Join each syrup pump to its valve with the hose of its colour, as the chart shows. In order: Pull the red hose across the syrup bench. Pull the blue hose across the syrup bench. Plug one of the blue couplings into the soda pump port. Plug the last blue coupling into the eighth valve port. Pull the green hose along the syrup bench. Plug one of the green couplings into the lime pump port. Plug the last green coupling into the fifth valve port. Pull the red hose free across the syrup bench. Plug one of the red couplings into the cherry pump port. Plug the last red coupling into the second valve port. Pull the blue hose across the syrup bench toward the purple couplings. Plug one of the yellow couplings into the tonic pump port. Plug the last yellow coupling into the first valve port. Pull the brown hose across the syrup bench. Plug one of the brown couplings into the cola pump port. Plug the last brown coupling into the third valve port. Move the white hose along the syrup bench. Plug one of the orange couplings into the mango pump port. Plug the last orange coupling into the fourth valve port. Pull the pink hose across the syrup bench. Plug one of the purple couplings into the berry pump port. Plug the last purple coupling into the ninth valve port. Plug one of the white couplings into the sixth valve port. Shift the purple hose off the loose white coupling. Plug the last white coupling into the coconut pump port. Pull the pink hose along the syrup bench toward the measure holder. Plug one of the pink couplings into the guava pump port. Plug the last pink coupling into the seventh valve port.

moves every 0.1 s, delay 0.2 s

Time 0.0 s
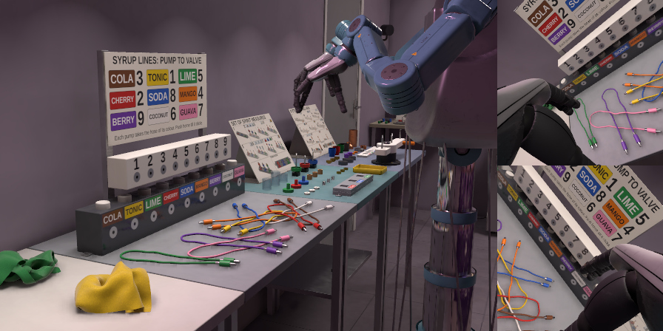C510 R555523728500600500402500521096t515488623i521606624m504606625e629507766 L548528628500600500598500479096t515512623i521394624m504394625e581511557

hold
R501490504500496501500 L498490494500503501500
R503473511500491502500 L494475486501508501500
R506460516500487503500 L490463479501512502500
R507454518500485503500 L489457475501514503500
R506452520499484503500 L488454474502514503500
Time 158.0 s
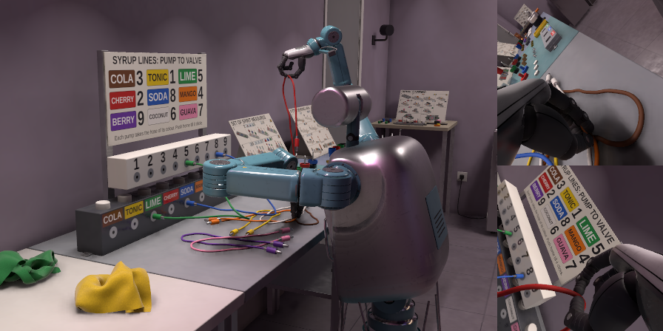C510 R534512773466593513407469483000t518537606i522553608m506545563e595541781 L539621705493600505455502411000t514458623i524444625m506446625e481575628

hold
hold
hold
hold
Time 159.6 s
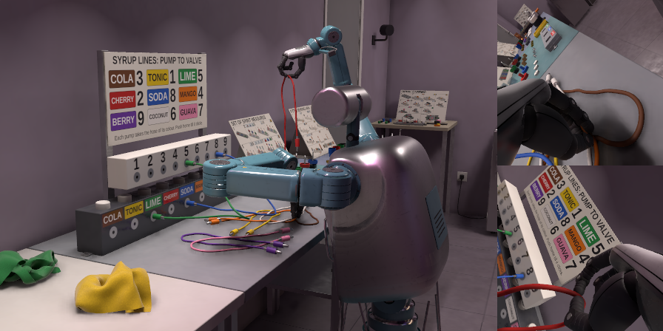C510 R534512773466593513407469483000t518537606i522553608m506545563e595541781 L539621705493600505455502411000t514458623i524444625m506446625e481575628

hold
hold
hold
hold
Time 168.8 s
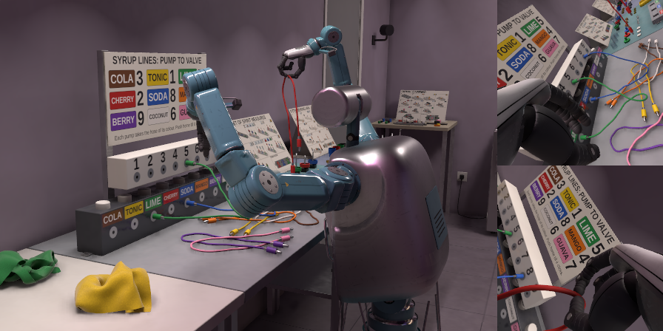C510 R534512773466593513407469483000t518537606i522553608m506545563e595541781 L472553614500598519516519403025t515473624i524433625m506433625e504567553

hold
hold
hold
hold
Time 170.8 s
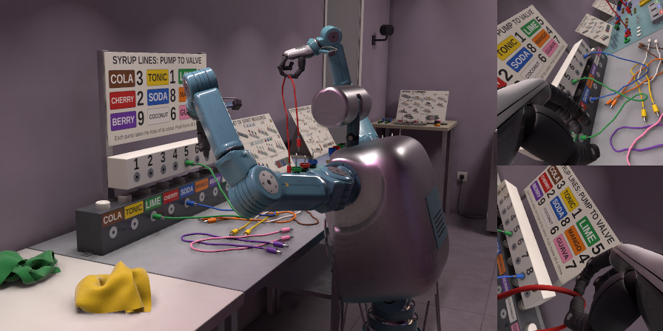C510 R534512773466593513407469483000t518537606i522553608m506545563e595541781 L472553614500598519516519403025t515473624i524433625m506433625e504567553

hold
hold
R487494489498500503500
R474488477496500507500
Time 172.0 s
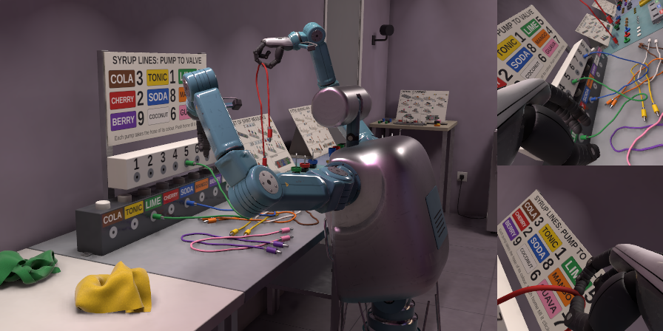C510 R505499748444583501418445487000t518537606i522553608m506545563e578536771 L472553614500598519516519403025t515473624i524433625m506433625e504567553

R464485469496499510500
R470487473496499509500
R482492484498499506500
R494497495
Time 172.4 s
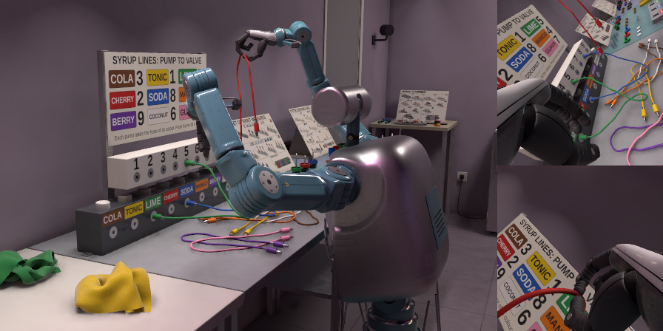C510 R489492734433574495427433489000t518537606i522553608m506545563e568534763 L472553614501598519516519403025t515473624i524433625m506433625e504567553

hold
hold
hold
B500503500
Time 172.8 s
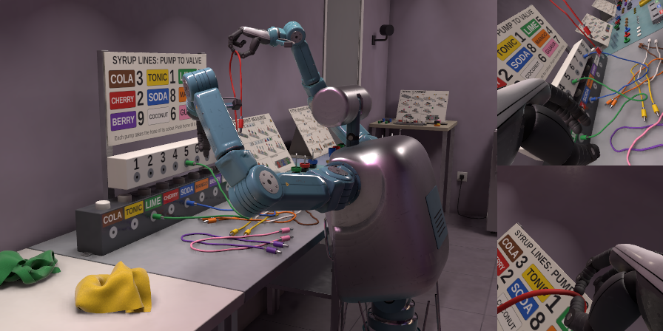C510 R486491731430571494429430490000t518537606i522553608m506545563e568534763 L472553614500598519516519403025t515473624i524433625m506433625e504567553

B500509500
B500517500
B500525500
B500532499
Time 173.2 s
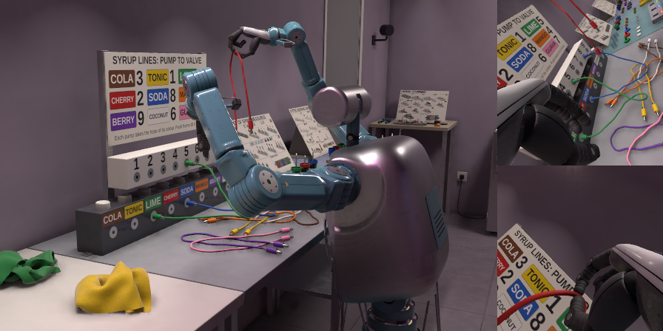C510 R486491729430571494429430490000t518537606i522553608m506545563e566534759 L471553612500598519516519403025t515473624i524433625m506433625e502567550

B500538499
B500544499
B501550500
B501555500
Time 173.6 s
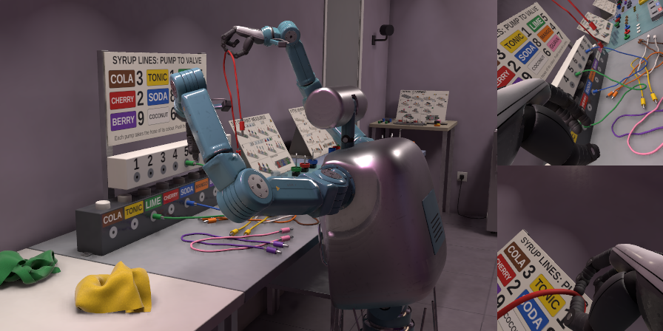C510 R479491716430571494429430490000t518537606i522553608m506545563e559534745 L464553599500598519516519403025t515473624i524433625m506433625e494567535

B500559499
B500562499
B500565499
B501568499
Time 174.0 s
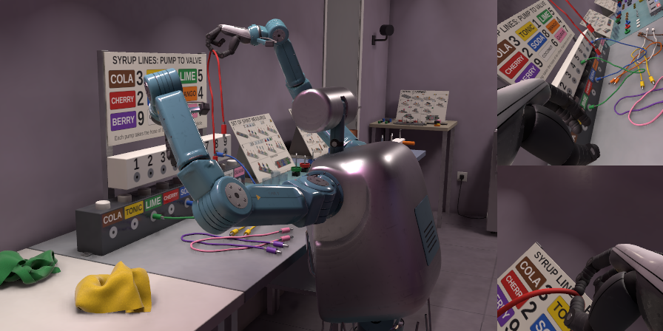C510 R467491694430571494429430490000t518537606i522553608m506545563e547534722 L452553577501598519516519403025t515473624i524433625m506433625e482567512

B501570499
B500570499
B500569499
B501568499
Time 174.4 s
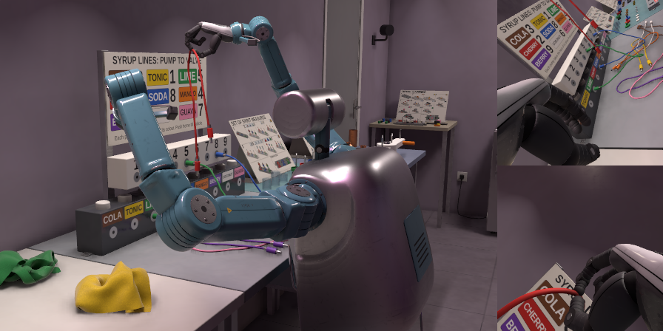C510 R453491667430571494429430490000t518537606i522553608m506545563e533534694 L438553550501598519515519403025t515473624i524433625m506433625e468567485

B501566499
B500564499
B500560499
B500556499
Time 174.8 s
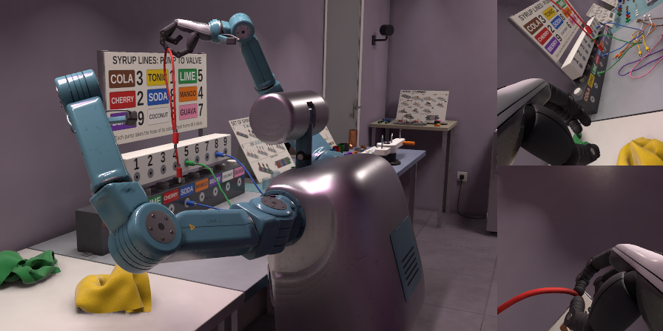C510 R439491641430571495429430490000t518537606i522553608m506545563e519534668 L424553524501598519515519403025t515473624i524433625m506433625e453567459

B500551499
B500545499
B501539500
B501533500
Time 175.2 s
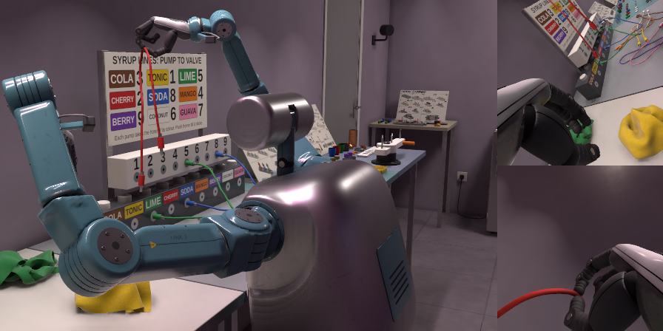C510 R428491619430571495429430491000t518537606i522553608m506545563e509534648 L412553503501598519515519403025t515473624i524433625m506433625e442567439

B500526500
B500518500
B500511500
hold
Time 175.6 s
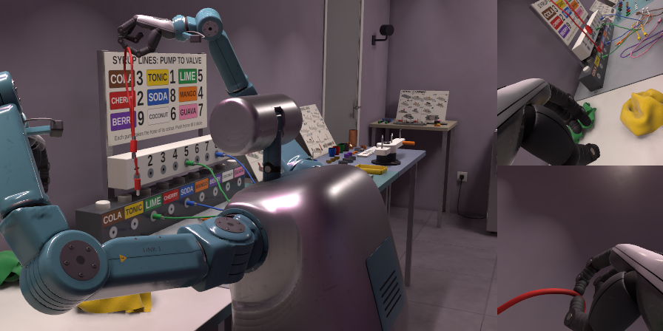C510 R422491607430571495429430491000t518537606i522553608m506545563e503534637 L406553491501598519515519403025t515473624i524433625m506433625e437567428

hold
hold
hold
hold
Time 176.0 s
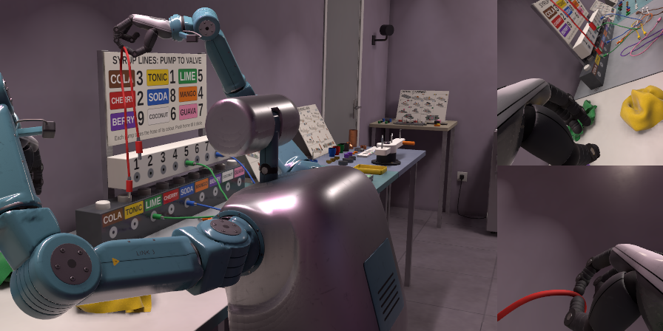C510 R421491606430571495429430491000t518537606i522553608m506545563e503534636 L405553490501598519515519403025t515473624i524433625m506433625e436567428

hold
hold
hold
hold
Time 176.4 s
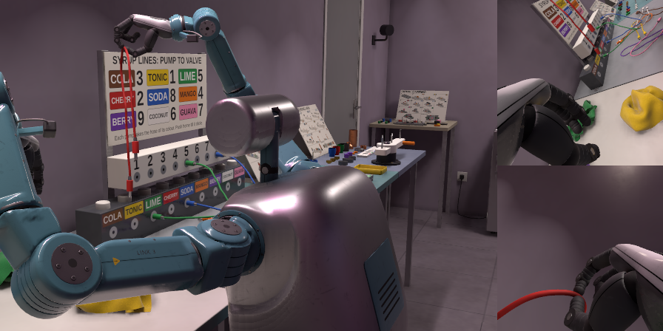C510 R421491606430571495429430491000t518537606i522553608m506545563e503534636 L405553489501598519515519403025t515473624i524433625m506433625e436567428

hold
hold
hold
hold
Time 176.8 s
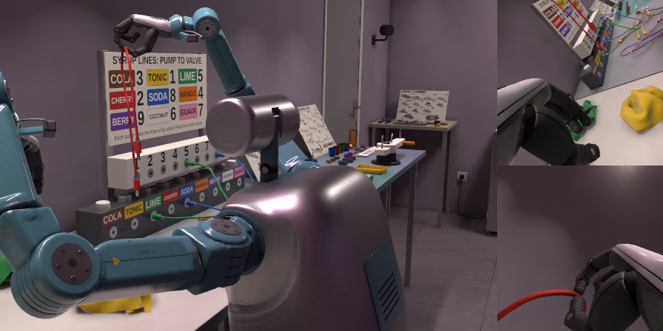C510 R421491606430571495429430491000t518537606i522553608m506545563e503534636 L405553489501598519515519403025t515473624i524433625m506433625e436567428

hold
hold
hold
hold
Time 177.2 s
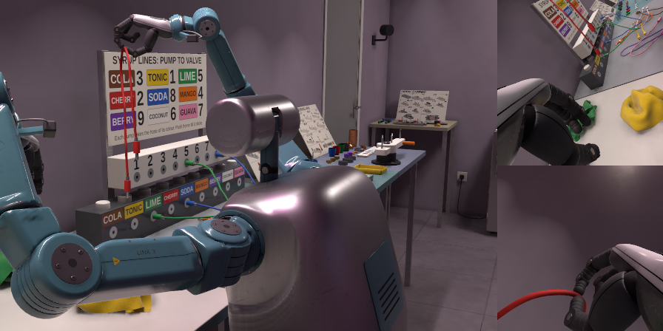C510 R421491606430571495429430491000t518537606i522553608m506545563e503534636 L405553489501598519515519403025t515473624i524433625m506433625e436567428

hold
hold
hold
hold
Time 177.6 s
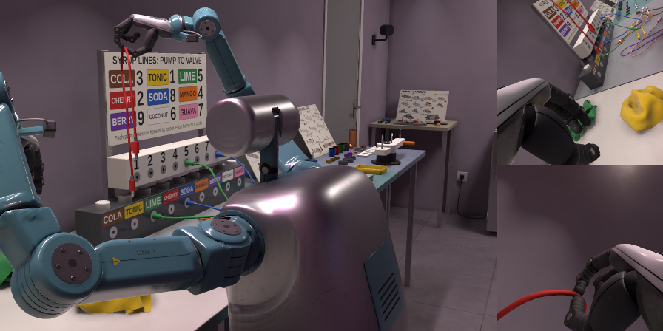C510 R421491606430571495429430491000t518537606i522553608m506545563e503534636 L405553489501598519515519403025t515473624i524433625m506433625e436567428

hold
R501513500500500498500
R501527500501500495500
R501533501501500494500
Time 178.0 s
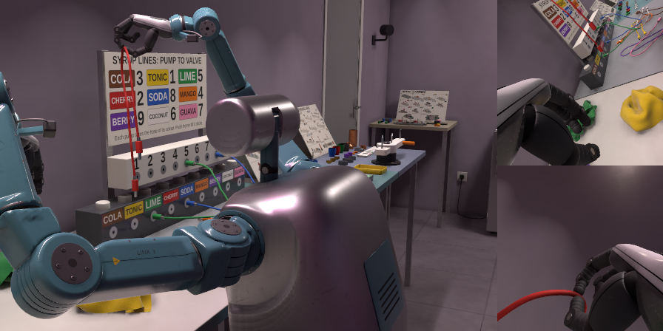C510 R421491606430571495429430491000t518537606i522553608m506545563e503535637 L405553489501598519515519403025t515473624i524433625m506433625e436567428

R501533500501500494500
R501533500501500494500
R501533500501500494500
R501533501501500494500
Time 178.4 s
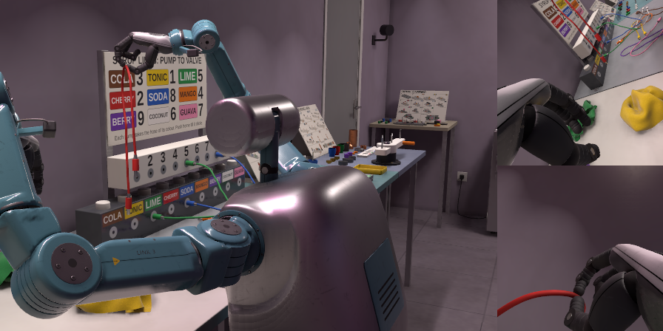C510 R422506606436577496424436490000t518537606i522553608m506545563e503542643 L405553489501598519515519403025t515473624i524433625m506433625e436567428

R501533501501500494500e504512510
R501533500501499494500
R501532500501499494500
R501533500501500494500
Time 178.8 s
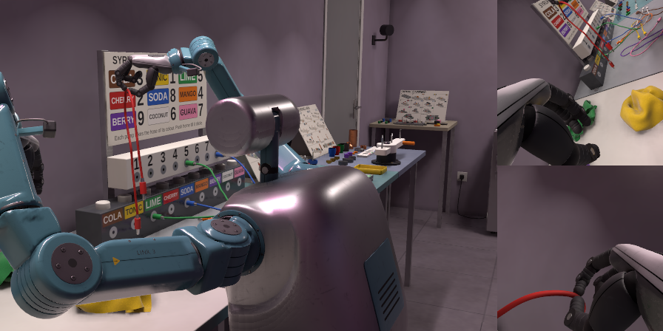C510 R423520606443582498419443489000t518537606i522553608m506545563e504548647 L405553489501598519515519403025t515473624i524433625m506433625e436567427

R501533501501500494500
R505532502501500494500
R509530505501500494500
R516525509501500495500
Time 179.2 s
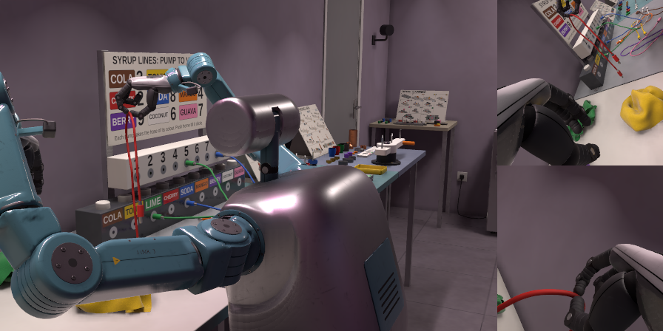C510 R424534607450586499414450487000t518537606i522553608m506545563e506555651 L405553489501598519515519403025t515473624i524433625m506433625e436567427

R523520513501500496500
R527516516501500497500e527508515
R529516517502500497500e530509515
R531517518502501497500
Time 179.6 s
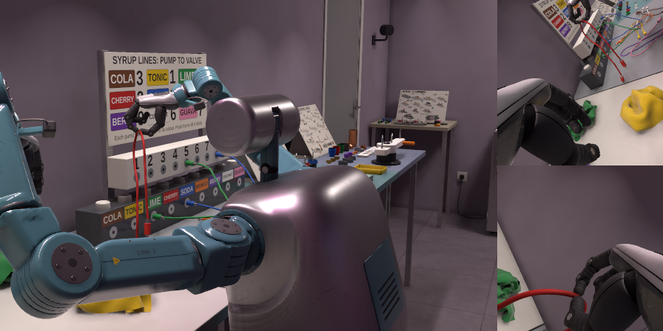C510 R432545611455589501411455487000t518537606i522553608m506545563e514560657 L405553489501598519515519403025t515473624i524433625m506433625e436567428

R532520519501501496500
R533523520501500495500
R533526520502500495500
R533527520502501495500
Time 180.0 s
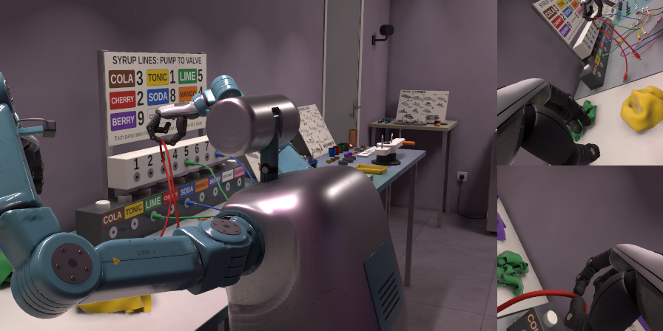C510 R445553619459591503410460487000t518537606i522553608m506545563e528565663 L405553489501598519515519403025t515473624i524433625m506433625e436567428

R534528520502501494500
R534528519502500494500
R533529519501500494500
R532530519501500494500
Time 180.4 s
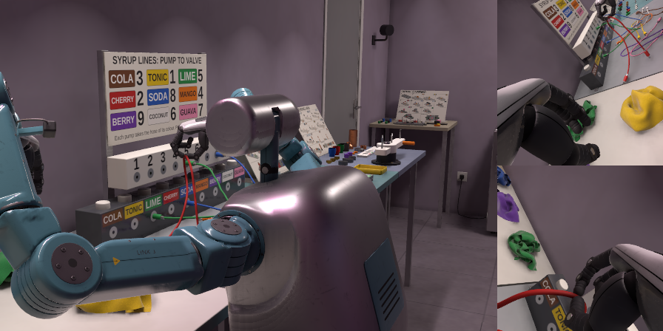C510 R460565628465594507407466486000t518537606i522553608m506545563e547572665 L405553489501598519515519403025t515473624i524433625m506433625e436567428

R531531519501500494500
R531531519501500494500
R530532518501500494500
R529534518501500494500
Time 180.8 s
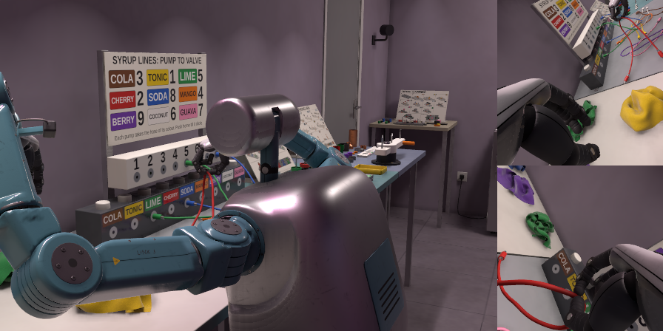C510 R473578636473596509404474486000t518537606i522553608m506545563e570574660 L405553489501598519515519403025t515473624i524433625m506433625e436567428

R528535517500500493500e540496477
R528536517500500493500e533496477
R527536516500500493500e527497479
R527537516500500493500
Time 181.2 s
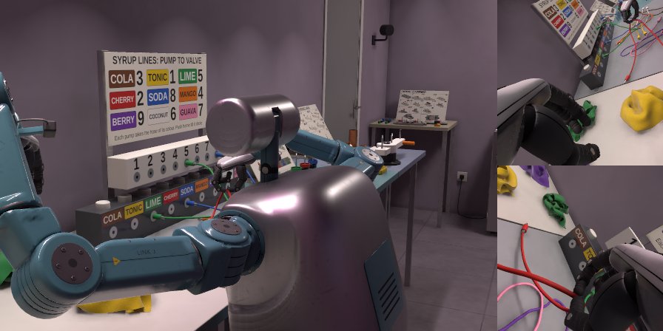C510 R486593644482598509403483485000t518537606i522553608m506545563e588572650 L405553489501598519515519403025t515473624i524433625m506433625e436567428

R526536516500500494500
R524535516500500494500
R520532514499500494500
R516528512499500495500
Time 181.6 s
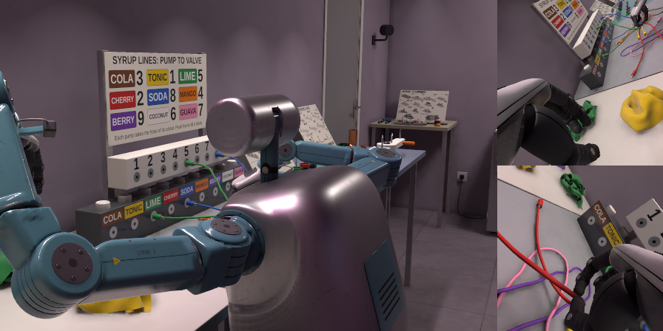C510 R498609651491599509401492485000t518537606i522553608m506545563e597570642 L405553489501598519515519403025t515473624i524433625m506433625e436567428

R513523511500500497500
R508513507500500498500
R502504502
hold
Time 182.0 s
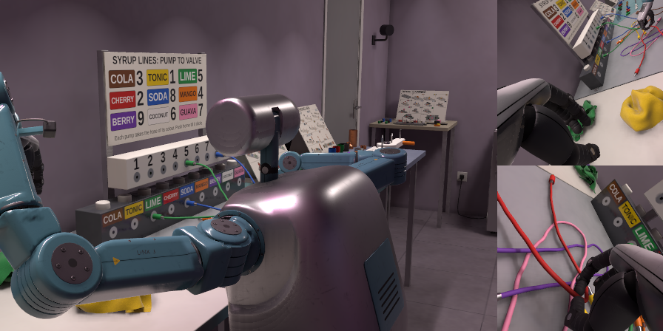C510 R505620656496600508401498485000t518537606i522553608m506545563e599569640 L405553489501598519515519403025t515473624i524433625m506433625e436567428

R500500500
hold
hold
Rt501505501i498496501m500499503
Rt500493512i498512514m499498522
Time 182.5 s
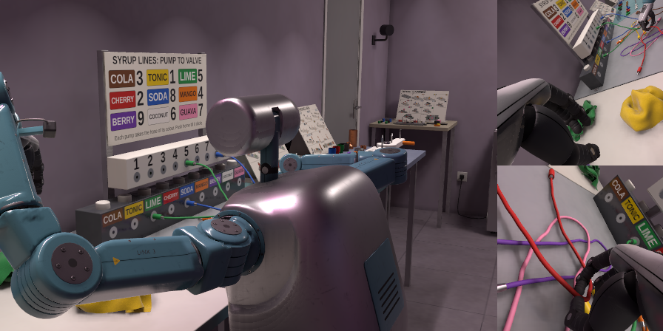C510 R505620656497600508401498485000t518537606i522553608m506545563e599569640 L405553489501598519515519403025t515473624i524433625m506433625e436567428

Rt501468519i499539519m498515550
Rt498456513i503547512m500547555
Rt499464505i504538500m501556537
Rt498481499
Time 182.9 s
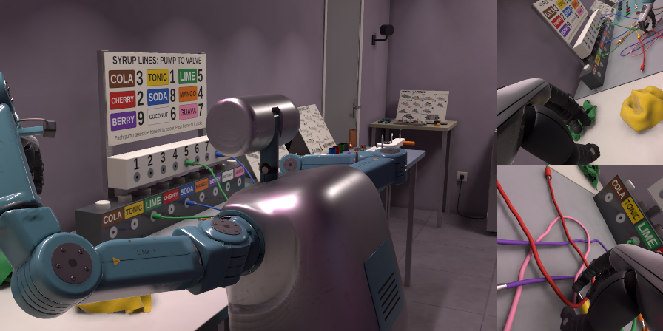C510 R505620656497600508401498485048t518510625i521588628m505558613e599569640 L405553489501598519515519403025t515473624i524433625m506433625e436567428

Rt499492499i501506499m501519501
Rt498495499m500513500
Rm500509500
hold
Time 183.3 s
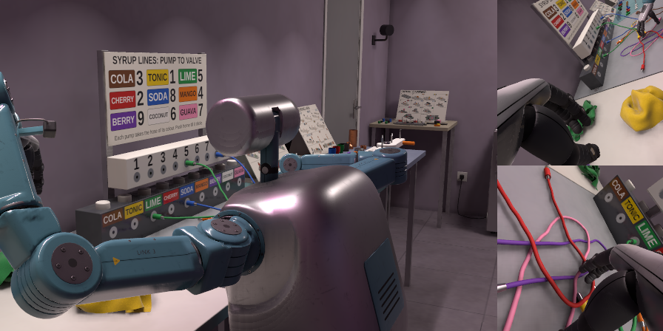C510 R505620656497600508401498485096t516490624i524606624m506601625e599569640 L405553489501598519515519403025t515473624i524433625m506433625e436567428

hold
R497483499499498501500t500501500i500496501m500498500
R494464499498495502500t500506501i500490501m500492500
R490452498497493503500t500512501i500486501m500488500e490508512
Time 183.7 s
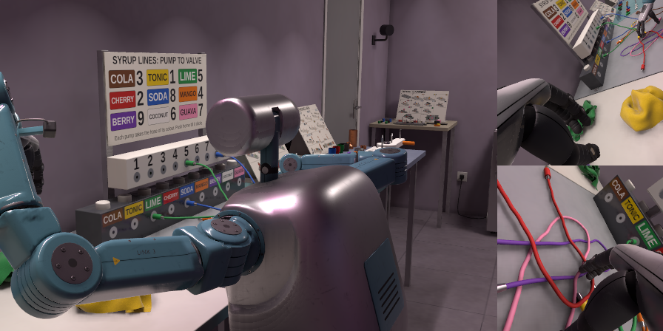C510 R504618656497600508401498484096t515489623i524604625m506606625e598569640 L405553489501598519515519403025t515473624i524433625m506433625e436567428

R488448498496492504500t500515501i500488500m500488500e484509517
R487446498495491504500t500512500i500489500m500488500
R488446498495491504500t500511500i500489500m500488500
R488446498495491503500t500512500i500489500m500488500
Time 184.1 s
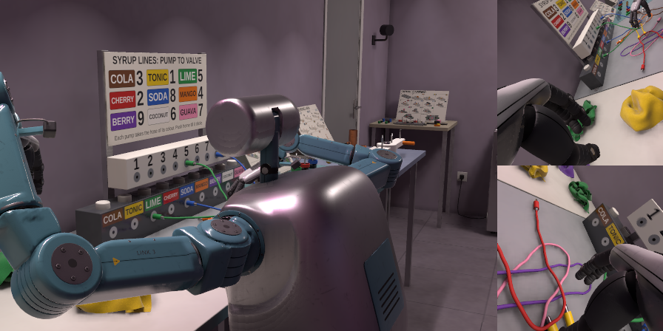C510 R500596655491600502404491473071t515504625i523588626m506591625e592572647 L405553489501598519515519403025t515473624i524433625m506433625e436567428

R488445498495491503500t500512500i500489500m500488500
R487446498495492503500t500510500i500488500m500488500
R488447498496493503500t500510500i500489500m500488500
R489451498497494502500t500509500i500494500m500495500e449495520
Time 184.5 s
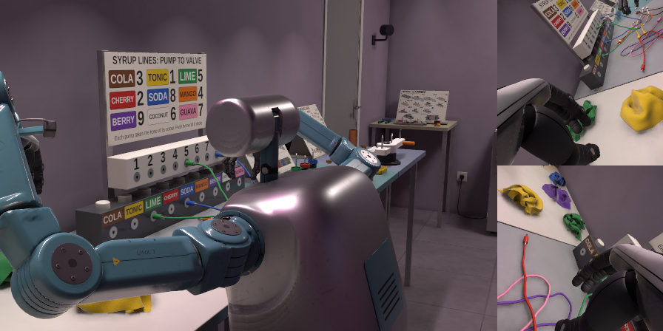C510 R494572654486599493409484462043t515517625i523574626m506576625e576573657 L405553489501598519515519403025t515473624i524433625m506433625e436567428

R490459498498495501500t500503500i500497500m500495500e455490514
R494476498t500504500m500497500
R498492499t500502499i500498499m500498499
Rt500508498i500496499m500496499
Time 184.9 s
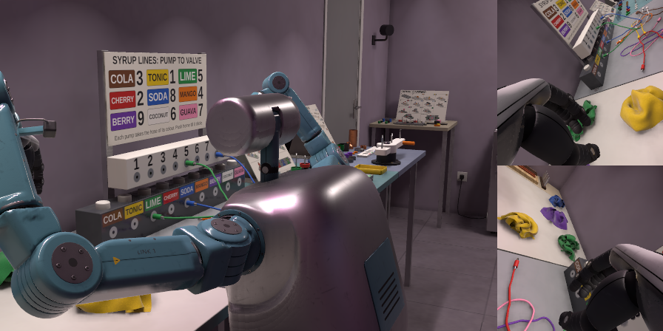C510 R490555652485598489412481456028t515524625i523567626m506568625e558570663 L405553489501598519515519403025t515473624i524433625m506433625e436567428

Rt500501500i500499500m500499500
Rt500505499i500498500m500498500
Rt500498501i500502501m500501501
R500501501i500502500
hold
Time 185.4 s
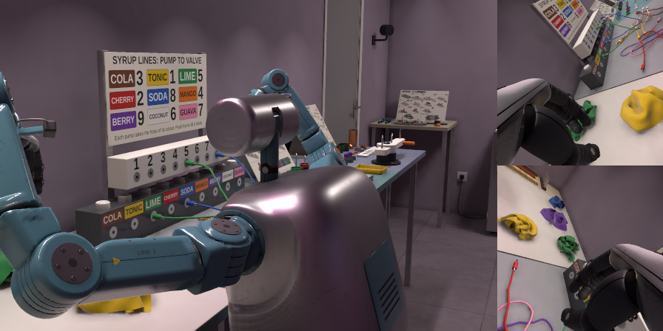C510 R490555653485598489412481456020t515530624i523564625m506566625e557570663 L405553489501598519515519403025t515473624i524433625m506433625e436567428

R499500501
hold
hold
hold
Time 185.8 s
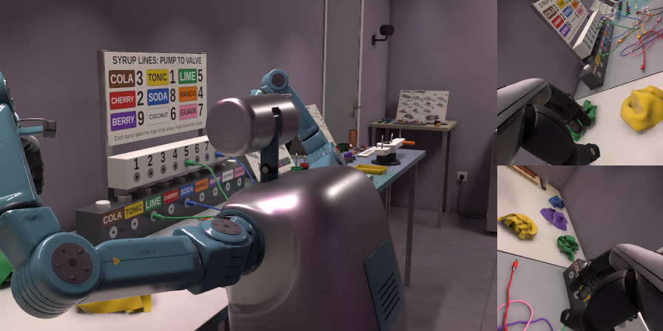C510 R490555653485598489412481456024t515527624i524567625m506566625e557570663 L405553489501598519515519403025t515473624i524433625m506433625e436567428

B500498500
B500492500
B500484500
B500476501
B500468501
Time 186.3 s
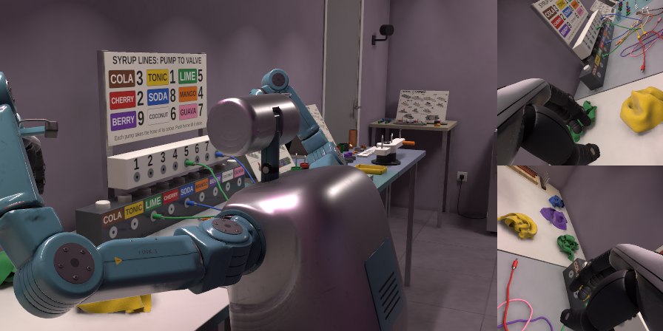C510 R492555656485598489412481456024t515527624i524567625m506566625e559570666 L407553492501598519515519403025t515473624i524433625m506433625e438567431

B500460501
B500454501
B500448501
B500443501
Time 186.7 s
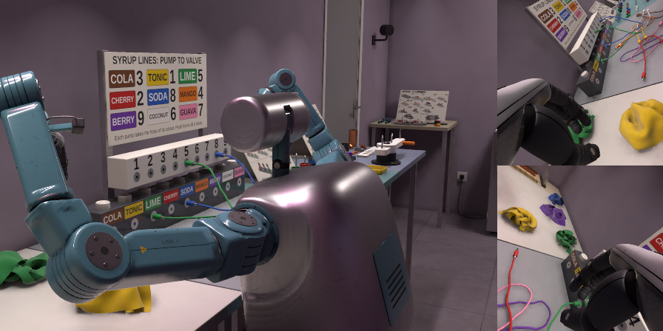C510 R499555671485598489412481456024t515527624i524567625m506566625e566570681 L415553507501598519515519403025t515473624i524433625m506433625e446567445

B500439501
B500436501
B500433501
B500432502
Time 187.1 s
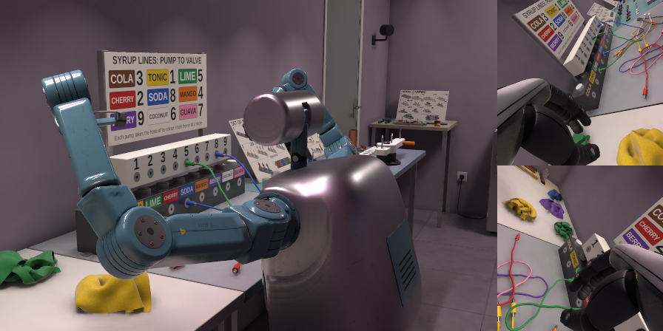C510 R511555694485598489412481455024t515527624i524567625m506566625e578570705 L427553530501598519515519403025t515473624i524433625m506433625e459567469

B500431502
B500432501
B500433501
B500436502
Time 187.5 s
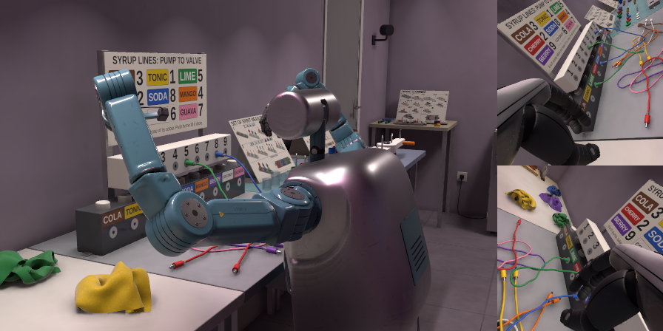C510 R525555722485598489413481455024t515527624i524567625m506566625e591570733 L442553557501598519516519403025t515473624i524433625m506433625e473567496

B500439502
B500443501
B500448501
B500455501
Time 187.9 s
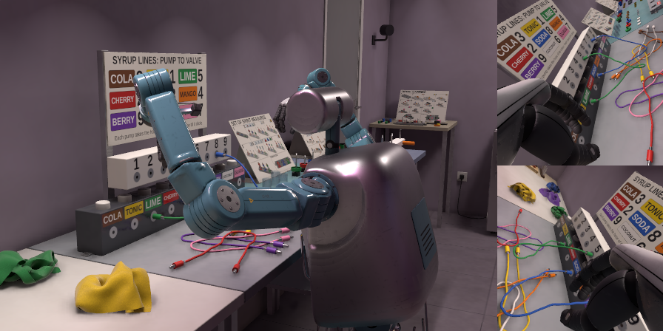C510 R537555746485598489413481455024t515527624i524567625m506566625e603570757 L454553581500598519516519403025t515473624i524433625m506433625e486567520

B500461501
B500468500
B500476500
R500500499 B500484500
